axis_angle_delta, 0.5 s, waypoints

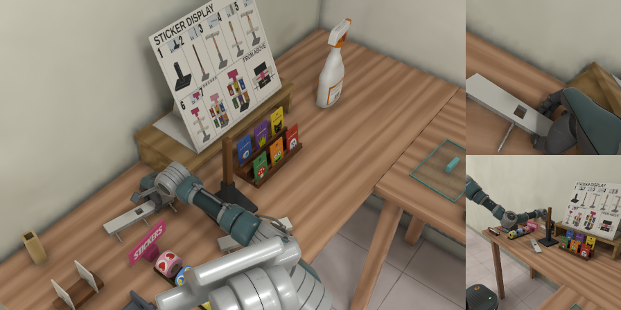R 632 -464 17, 5 3 -100, 92 -40 3, 35, tips 15 20 124, 24 70 126, 7 71 125, -10 41 66, -22 39 59. Base. Camera -68 234 1209, 36 -59 -72, -86 -51 -1

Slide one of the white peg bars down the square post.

position: -0.4 0.0 3.0; rotation: -0.54 -0.22 0.81 0.7; gripper: 1.7; thumb: 0.3 3.2 -1.0; index: -0.2 -1.6 -0.4; middle: -0.1 -1.5 -0.6; ring: 0.0 0.0 -0.5; little: 0.2 0.0 -0.4
base: 0.0 0.0 0.0
